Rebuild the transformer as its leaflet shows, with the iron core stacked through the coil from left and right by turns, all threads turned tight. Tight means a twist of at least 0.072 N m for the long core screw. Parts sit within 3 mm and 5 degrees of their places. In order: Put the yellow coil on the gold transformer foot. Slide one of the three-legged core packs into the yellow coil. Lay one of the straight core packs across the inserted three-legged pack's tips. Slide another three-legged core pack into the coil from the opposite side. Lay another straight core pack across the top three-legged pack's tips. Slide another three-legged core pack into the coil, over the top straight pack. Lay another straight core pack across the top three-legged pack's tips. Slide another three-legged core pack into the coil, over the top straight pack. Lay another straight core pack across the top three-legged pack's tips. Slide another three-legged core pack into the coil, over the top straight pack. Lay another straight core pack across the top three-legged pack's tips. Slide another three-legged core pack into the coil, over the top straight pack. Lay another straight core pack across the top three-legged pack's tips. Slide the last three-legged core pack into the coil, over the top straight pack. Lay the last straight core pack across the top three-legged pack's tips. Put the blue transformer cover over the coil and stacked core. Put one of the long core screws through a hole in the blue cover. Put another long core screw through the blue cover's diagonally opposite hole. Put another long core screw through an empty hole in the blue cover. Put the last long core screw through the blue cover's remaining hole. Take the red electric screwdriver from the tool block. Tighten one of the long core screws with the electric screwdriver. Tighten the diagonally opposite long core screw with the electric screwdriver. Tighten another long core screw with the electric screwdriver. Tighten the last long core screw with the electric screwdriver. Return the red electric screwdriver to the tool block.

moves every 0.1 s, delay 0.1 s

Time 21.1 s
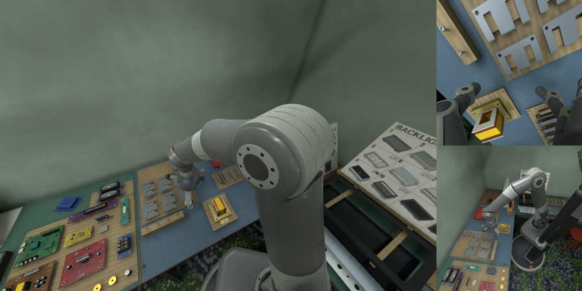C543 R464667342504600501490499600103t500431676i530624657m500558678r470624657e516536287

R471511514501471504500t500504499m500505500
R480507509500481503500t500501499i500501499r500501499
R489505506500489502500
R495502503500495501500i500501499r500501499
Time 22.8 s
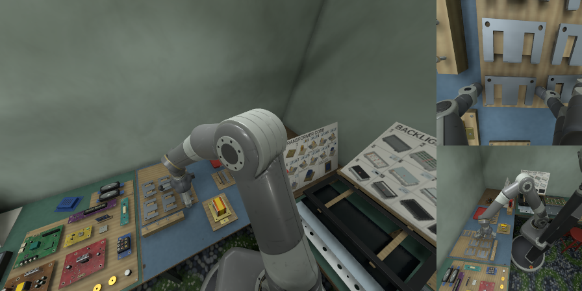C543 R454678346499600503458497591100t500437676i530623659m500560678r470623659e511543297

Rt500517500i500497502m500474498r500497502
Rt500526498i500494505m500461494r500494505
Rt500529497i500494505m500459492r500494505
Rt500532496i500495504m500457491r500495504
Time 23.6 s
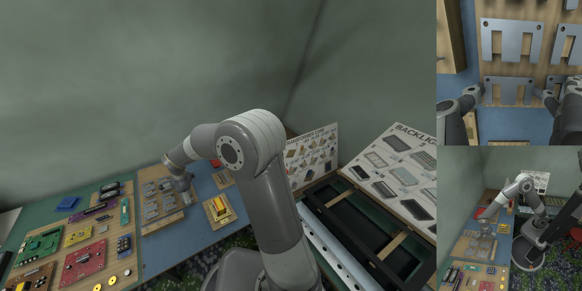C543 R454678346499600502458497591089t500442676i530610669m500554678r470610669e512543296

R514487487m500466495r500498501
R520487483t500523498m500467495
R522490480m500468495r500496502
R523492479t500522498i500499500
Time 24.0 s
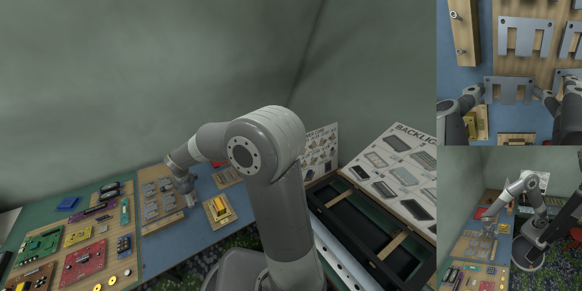C543 R461673340498600503458496590089t500442676i530608670m500555678r470607670e518537288

R524493479r500495503
R524493479i500498501r500495502
R525493479i500495503r500496502
R524494479
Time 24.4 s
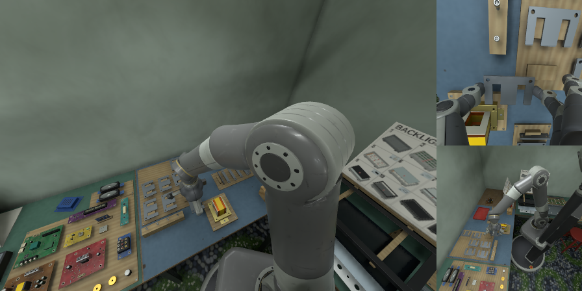C543 R472670330498600503458496590089t500442676i530606671m500555678r470600674e525531278

R523496479i500496502r500496502
R522501480
R519506483i500498501r500497501
R511509491i500497501r500498501
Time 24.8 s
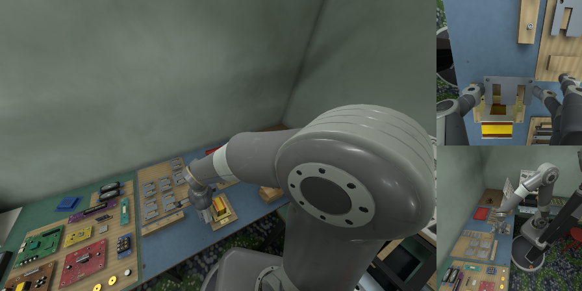C543 R482670321498600503457496590089t500442676i530601674m500555678r470597676e530528270

R503509498
R500506500
Rt500528497i500497501m500458492
Rt500530496i500497501m500456491
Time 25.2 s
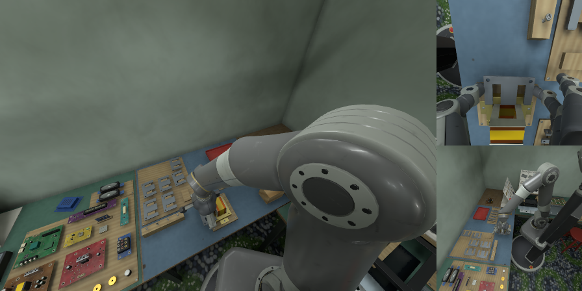C543 R484673319499600503458497590089t500442676i530598675m500555678r470595676e529529271

Rt500531496
R501500500
R504501501501500501500
R508502502
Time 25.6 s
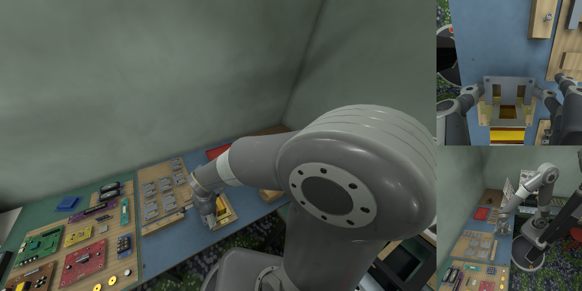C543 R484673320498600503458496590089t500442676i530595676m500555678r470595676e529529271

R512501504
R515500506
R519500508
R520499510
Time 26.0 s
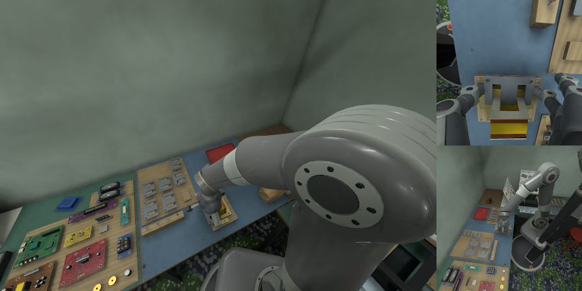C543 R491674322498600504457496590089t500442676i530595676m500555678r470595676e531528271

R518499509
R514500506
R507502503501500500500
R502504501
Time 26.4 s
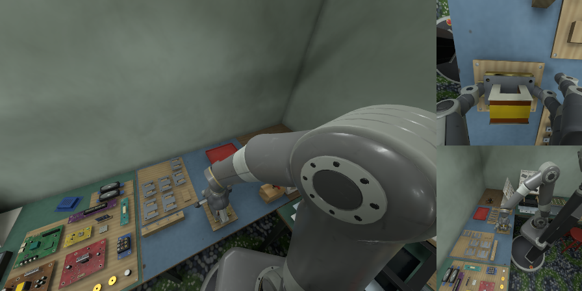C543 R497674325497600504457495590089t500442676i530595676m500554678r470595676e533528271

hold
R500502501
hold
hold
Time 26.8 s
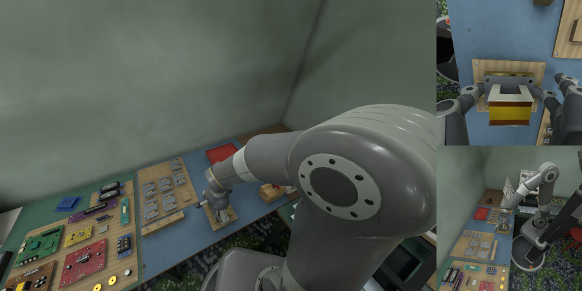C543 R497675325498600504458496590089t500442676i530595676m500554678r470595676e532528272

Rt500516499m500477498
Rt500501500m500500501
Rt500498500m500501500
Rt500497501m500502500
Rt500497501m500503500
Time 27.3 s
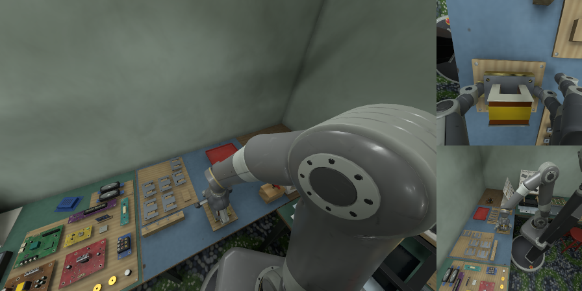C543 R497675325498600504458496590093t500440676i530595676m500557678r470595676e532528272

Rt500493501i500509496m500508500r500508496
Rt500488500i500517491m500510499r500517491
Rt500484500i500517490m500507500r500521487
Rt500489499i500516489r500517488
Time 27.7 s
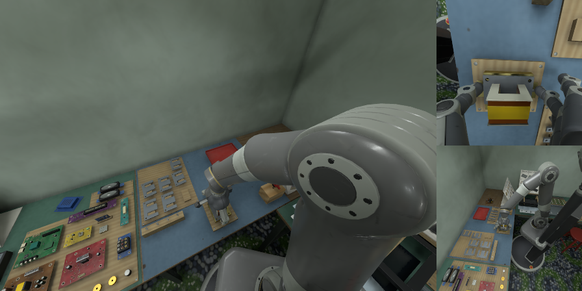C543 R497675325498600504458496590110t500432677i530607670m500565678r470608670e532528272

Rt500495499i500514490m500501500r500510492
Rt500502500i500510492r500509492
Rt500506500i500506495r500505496
Rt500506500r500505496
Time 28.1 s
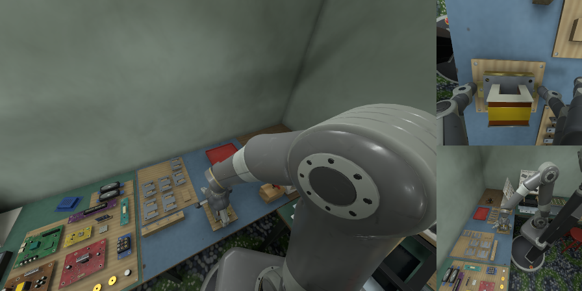C543 R497675325497600504458495590118t500425676i530622659m500567678r470620661e532528272

R500496499t500506500m500496500
R500489499
R500476500t500503500
R500460501t500503500
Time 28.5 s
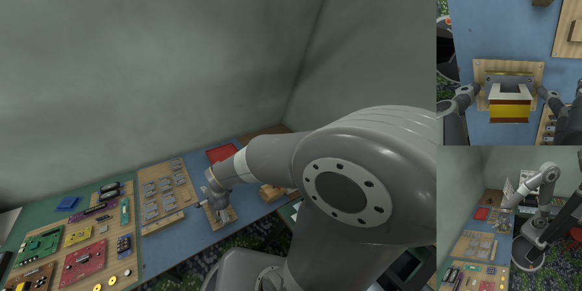C543 R497672325497600504457495590109t500431676i530625657m500564678r470623659e534527266

R502453507t500503500
R505453519t500500501m500497500
R508470534t500505500i500497503m500489500r500500499
R510497546498500499500t500502500i500499500m500497500r500502498
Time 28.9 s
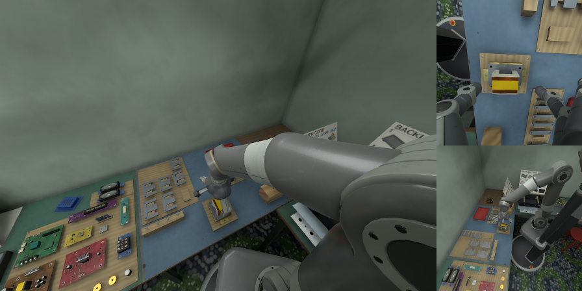C543 R498652331497600505457494590105t500433676i530625657m500561678r470622659e537526258

R512517553i500500499m500503500r500504496
R512525554499501499500i500502498r500505496
R513526551r500505496
R512526550r500503497
